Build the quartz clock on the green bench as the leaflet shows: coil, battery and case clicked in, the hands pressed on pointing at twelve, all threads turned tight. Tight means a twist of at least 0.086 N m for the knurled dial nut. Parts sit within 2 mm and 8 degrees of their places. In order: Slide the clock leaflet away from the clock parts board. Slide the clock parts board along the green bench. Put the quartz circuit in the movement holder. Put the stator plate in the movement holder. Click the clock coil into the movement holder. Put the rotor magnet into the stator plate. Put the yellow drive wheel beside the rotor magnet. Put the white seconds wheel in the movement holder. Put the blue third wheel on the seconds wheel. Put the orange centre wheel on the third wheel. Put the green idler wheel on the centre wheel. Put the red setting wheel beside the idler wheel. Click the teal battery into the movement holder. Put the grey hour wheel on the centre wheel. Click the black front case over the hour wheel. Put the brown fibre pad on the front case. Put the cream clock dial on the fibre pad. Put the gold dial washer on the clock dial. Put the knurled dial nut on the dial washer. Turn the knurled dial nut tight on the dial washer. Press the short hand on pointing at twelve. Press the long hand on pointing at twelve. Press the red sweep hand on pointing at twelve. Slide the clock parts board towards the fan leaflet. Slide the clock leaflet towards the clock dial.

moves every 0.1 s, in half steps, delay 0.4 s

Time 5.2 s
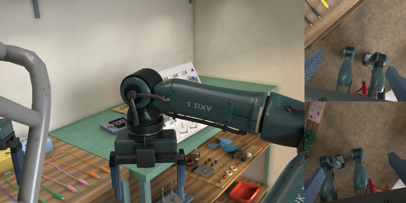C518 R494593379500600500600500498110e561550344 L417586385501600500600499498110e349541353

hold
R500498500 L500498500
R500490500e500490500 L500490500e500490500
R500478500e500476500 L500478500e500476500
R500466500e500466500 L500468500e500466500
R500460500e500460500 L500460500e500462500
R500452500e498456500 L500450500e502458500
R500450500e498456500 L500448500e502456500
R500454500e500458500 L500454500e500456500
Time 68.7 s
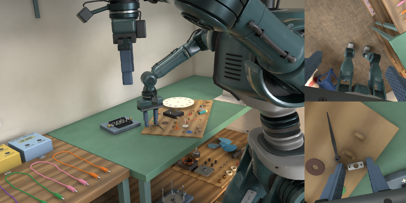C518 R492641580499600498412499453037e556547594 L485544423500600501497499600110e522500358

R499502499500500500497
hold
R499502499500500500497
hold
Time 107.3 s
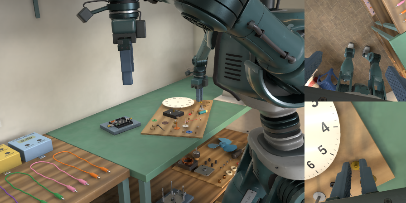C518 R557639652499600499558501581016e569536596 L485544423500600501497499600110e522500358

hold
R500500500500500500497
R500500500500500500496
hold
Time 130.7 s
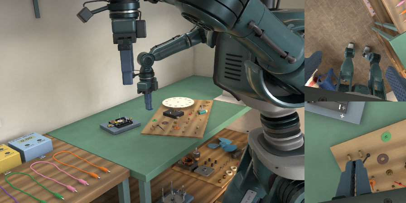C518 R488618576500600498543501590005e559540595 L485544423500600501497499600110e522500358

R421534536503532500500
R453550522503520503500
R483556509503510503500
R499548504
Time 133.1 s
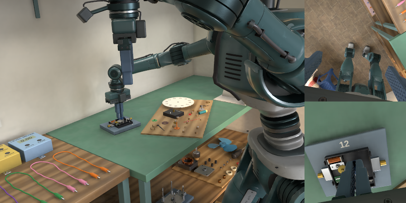C518 R455633590500600498577501564005e528561580 L485544423500600501497499600110e522500358

hold
R500502500
R500504500
R500506500
hold
R500504500
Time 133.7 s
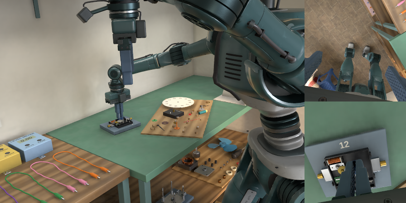C518 R455633590500600498577501564005e528561580 L485544423500600501497499600110e522500358

hold
hold
hold
R500500500500500500510
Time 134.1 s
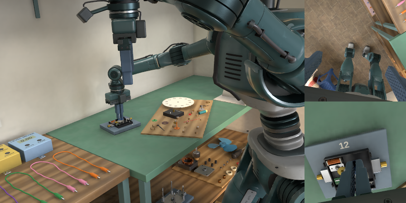C518 R455634590500600498577501564005e528561580 L485544423500600501497499600110e522500358

R500500500500500500505
hold
hold
hold
hold
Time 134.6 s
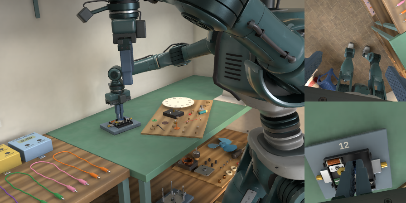C518 R455634590500600498577501564010e528561580 L485544423500600501497499600110e522500358

R500482500
R500464500500500500505
R503444500501498501500
R511436497500494500500
R545446484500486500500
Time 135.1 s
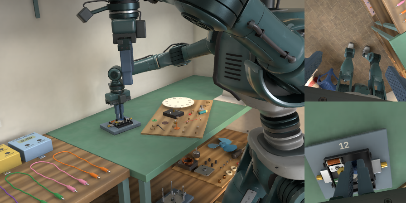C518 R455634590500600498577501564009e528561580 L485544423500600501497499600110e522500358

R582464472500478500500
R607482465500474500500
R617494461499472499500
R620502458499472499500
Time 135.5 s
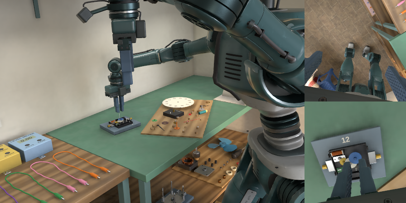C518 R456625590499600499576501565014e531557583 L485544423500600501497499600110e522500358

R620502458499472499500
R620502458499470499500
R618502459499472499500e572430501
R610510462499474499500
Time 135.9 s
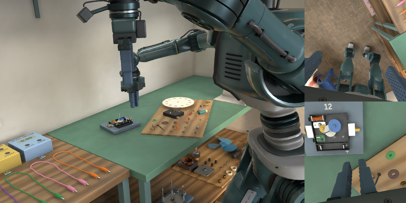C518 R478618582499600500562501578014e551547593 L485544423500600501497499600110e522500358

R595522467499476499500
R568540476499480499500
R538552486499484499500
R517548494499488499500
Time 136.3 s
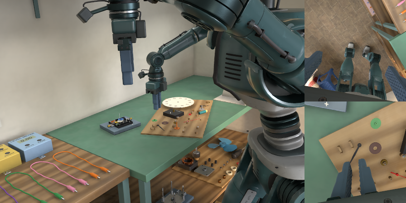C518 R503618574499600500544500590014e568531595 L485544423500600501497499600110e522500358

R506534500500494500500
R500516500
hold
hold
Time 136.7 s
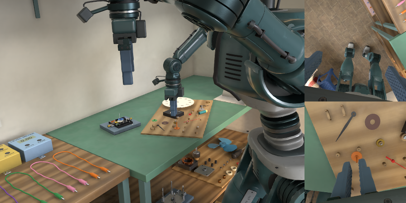C518 R518626568500600499530501595014e573526595 L485544423500600501497499600110e522500358

R501514501
R501528501
R500530500
R500522500
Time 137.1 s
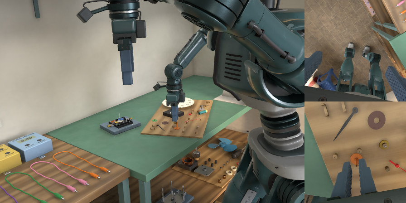C518 R519631568499600499527501596014e571528595 L485544423500600501497499600110e522500358

R500512500
R500506500
hold
hold
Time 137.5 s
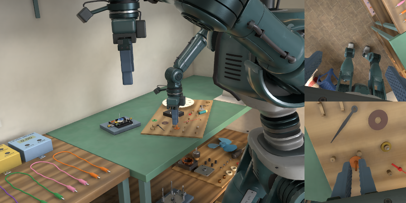C518 R519635568500600499528501596014e569530595 L485544423500600501497499600110e522500358

R500500500500498500497
hold
hold
R500500500500502500497
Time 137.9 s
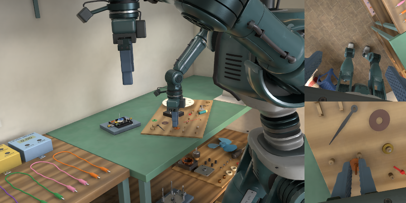C518 R519637568500600499528501596014e568531595 L485544423500600501497499600110e522500358

hold
R500500500500500500497
hold
hold
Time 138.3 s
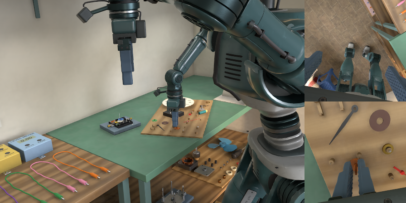C518 R519637568499600499527501596011e568531595 L485544423500600501497499600110e522500358

hold
hold
R500484500500500500508
R500464500
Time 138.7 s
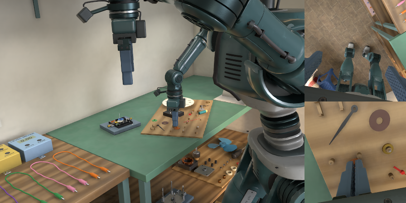C518 R519637568499600499527501596003e568531595 L485544423500600501497499600110e522500358

R499444499500506500500
R493428502500512500500
R471418508499518499500
R444422517499522499500
R412450525501524499500
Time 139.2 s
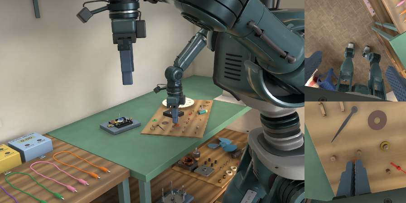C518 R519632568499600499528501596003e570529595 L485544423500600501497499600110e522500358

R388480531500526500500
R377498534500528500500
R377502534500528500500
R377500534501528501500
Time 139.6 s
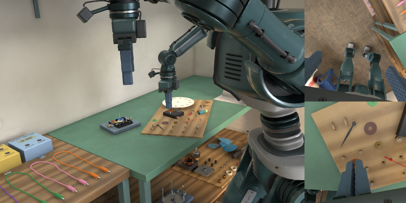C518 R511615571500600499541501591004e574524594 L486544423500600501497499600110e522500358

R378502535501526501500e403568473
R384504532501526501500e402552465
R395506529503524503500
R419518524504518501500
